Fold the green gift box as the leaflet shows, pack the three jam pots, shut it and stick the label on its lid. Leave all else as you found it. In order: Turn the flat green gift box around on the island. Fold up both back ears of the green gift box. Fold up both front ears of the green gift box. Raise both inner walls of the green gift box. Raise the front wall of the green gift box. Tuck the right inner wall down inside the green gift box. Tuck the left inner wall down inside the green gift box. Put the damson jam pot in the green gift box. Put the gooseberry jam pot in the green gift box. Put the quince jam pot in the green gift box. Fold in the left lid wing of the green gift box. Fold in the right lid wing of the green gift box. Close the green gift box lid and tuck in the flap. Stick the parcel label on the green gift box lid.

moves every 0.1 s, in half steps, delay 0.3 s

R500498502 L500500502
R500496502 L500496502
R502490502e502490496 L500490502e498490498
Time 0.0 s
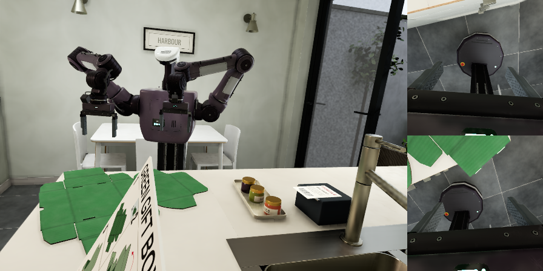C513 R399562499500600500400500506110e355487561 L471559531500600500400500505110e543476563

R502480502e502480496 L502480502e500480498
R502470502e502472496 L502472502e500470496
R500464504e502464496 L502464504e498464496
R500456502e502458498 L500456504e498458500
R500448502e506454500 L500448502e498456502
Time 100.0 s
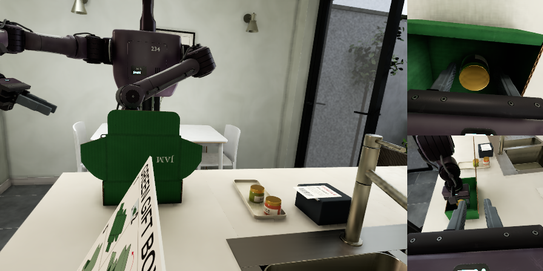C513 R404525413589542518520500402030e331475480 L445589443500600500480500598066e496484486

L502426504e508454500
L502424504e510460499
L500424504e506462502
L508430506500500500504e510462503
L547458515e545474509
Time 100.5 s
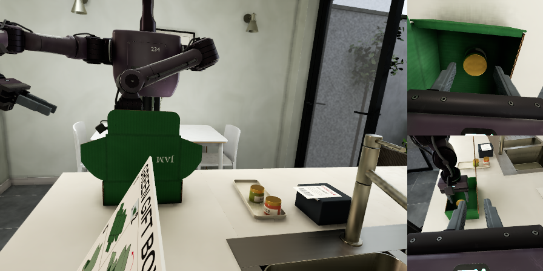C513 R404525413589542519520500402030e331476480 L446576443500600500480500598066e498477486

L586486525e577486518
L606500530e588492525
L608500532e586494531
L604498532e582492537
L602498530e577492542
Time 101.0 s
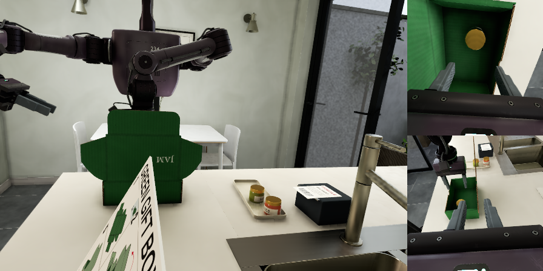C513 R404525413589542518520500402030e331475480 L457565446500600500480500598070e510468488

L602500530e573494546
L602500530e567496548
L604500528e563496552
L607498522e555494553
L609498512
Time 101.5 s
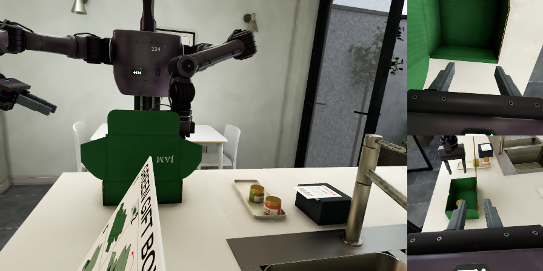C513 R404525413589542518520500402030e331475480 L486565454500600499480501598070e534466500

L606498500
L603500486
L601500474
L598500462
L596500456e487498483
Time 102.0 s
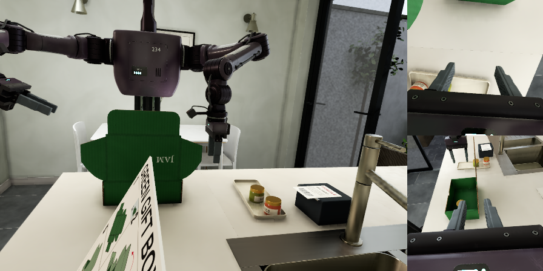C513 R404525413589542518520500402030e331476480 L515565457500600500480500598070e549465515

L592502455
L584506455
L558532469e478536467
L533552482e482546471
L514538495e487534481
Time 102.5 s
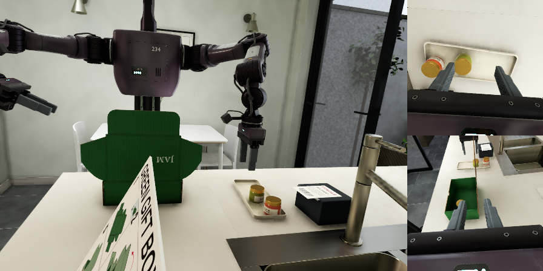C513 R404525413589542518520500402030e332475480 L541565445500600500480500598070e549465515

L504512502
hold
L498496504
hold
hold
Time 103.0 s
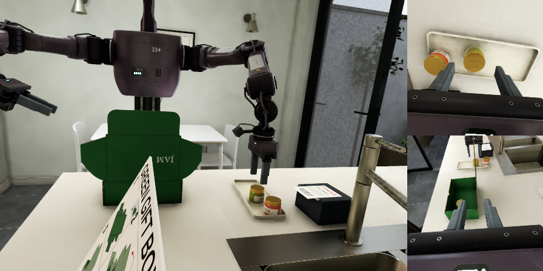C513 R404525413589542518520500402030e331476480 L548574441500600500480500598070e546473510

L502524500
L502548500
L502552502
L500542502
L500540504
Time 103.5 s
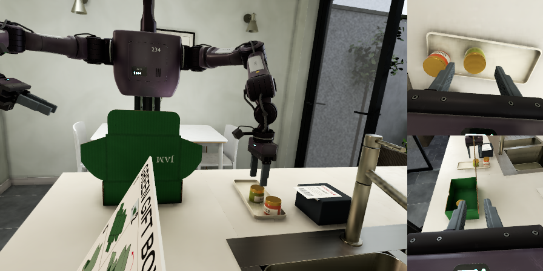C513 R404525413589542518520500402030e331476480 L548577441500600500480500598070e546474510

L500536504
L500520504
hold
hold
L500498504500500500460
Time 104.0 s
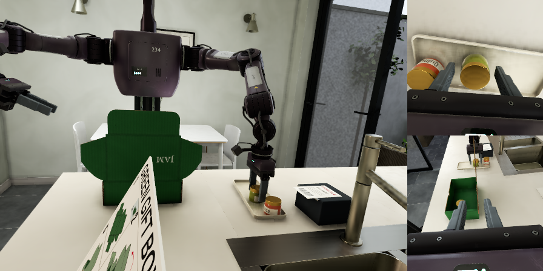C513 R404525413589542518520500402030e331476480 L548589441500600500480500598070e543481507

L500500504500500500460
L500500504500500500460
hold
L500498504500500500460
L500498504500500500460
L500492504500500500490
L500460504500500500490
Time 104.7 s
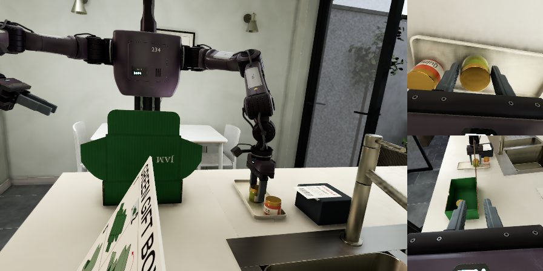C513 R404525413589542518520500402030e331476480 L548589441500600500480500598048e543482507

L500426502500500500490
L498410502
L492412508e504452508
L473420518
L454432531
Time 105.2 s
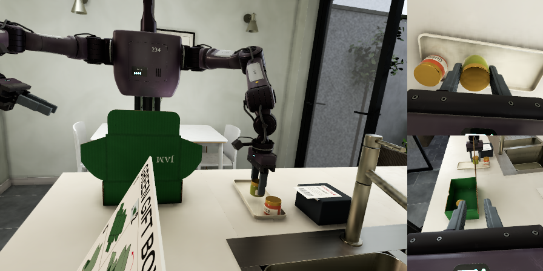C513 R404525413589542519520500402030e331476480 L548584440500600500480500598047e545477508

L432460542
L417484551
L409498551
L407500547
L402502538e489498485
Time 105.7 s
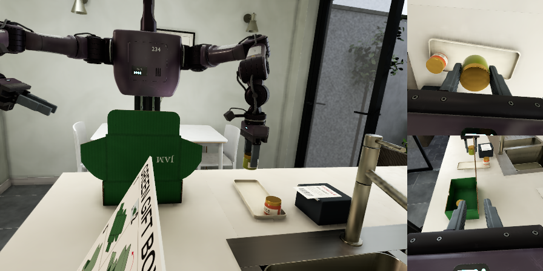C513 R404525413589542519520500402030e331475480 L539562446501600500480500598047e550467516

L399502528e478498471
L399500514e470504460
L398500502e457504448
L397500490e445502441
L399500482e436506440
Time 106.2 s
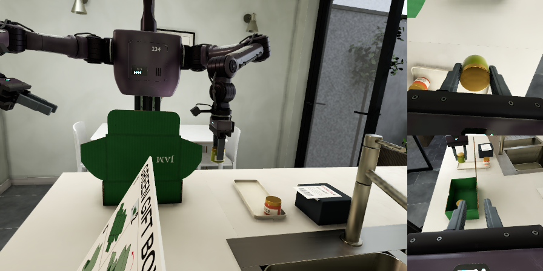C513 R404525413589542518520500402030e332475480 L513563457501600500480500598047e549466515

L400500476e433510442
L402500474e421504442
L402500474e415490449
L406502475e411492455
L417514479e420512463
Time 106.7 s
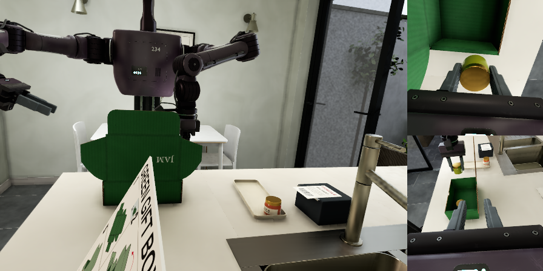C513 R404525413589542518520500402030e332475480 L485563453501600500480500598047e535468500

L433526484e434522472
R504498504 L464520494
L492506500
hold
hold
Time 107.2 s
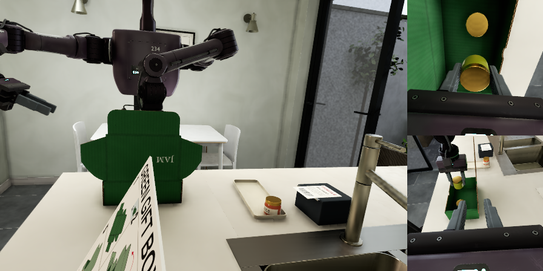C513 R404525413589542518520500402030e331475480 L460567446501600501480500598047e513469489

hold
hold
hold
L502496504
hold
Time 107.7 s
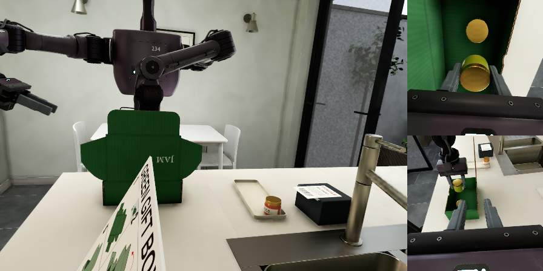C513 R404525413589542519520500402030e332475480 L459568446500600500480500598047e512469489

hold
hold
hold
L500524504
L500548504
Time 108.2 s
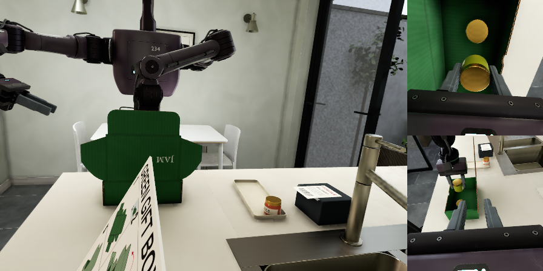C513 R404525413589542518520500402030e332475480 L459568446500600500480500598047e512469489

L502558502
L504556502
L502554504
L500548504
L500536502
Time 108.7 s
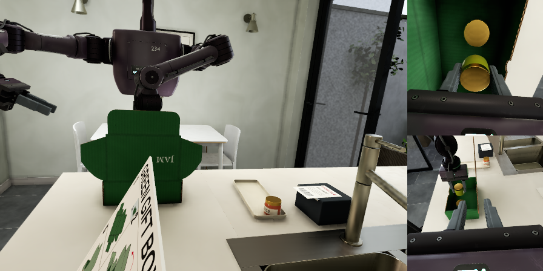C513 R404525413589542518520500402030e332475480 L459576446501600500480500598047e511474488

L502526504498500500519
L502512504
hold
hold
hold
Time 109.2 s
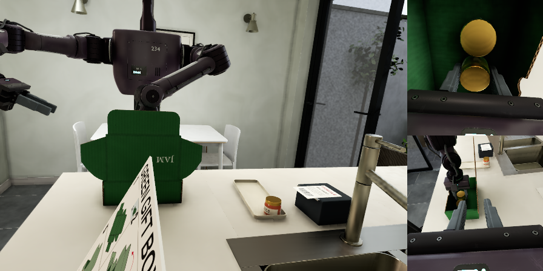C513 R404525413589542518520500402030e331475480 L459589446500600500480500598047e509482488

hold
L502494502
L502468502e498478498
L502438504
L500426504
